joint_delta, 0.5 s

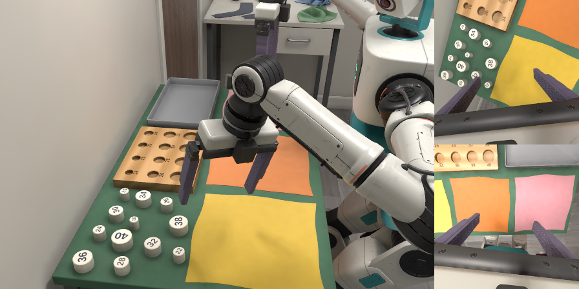R joints 121 4 -83 81 -60 103 -98, 370 42 1060, 0 0 -100, 0 -100 0, 128. L joints 63 95 -38 114 -78 96 -28, 374 443 968, 26 -8 -96, -75 -65 -15, 128. Torso joints 255. Base. Camera 200 1015 1468, 25 -80 -55, -95 -30 0

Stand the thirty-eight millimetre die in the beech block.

R500500500499500500500500 L518434459477406483853500 B500500500
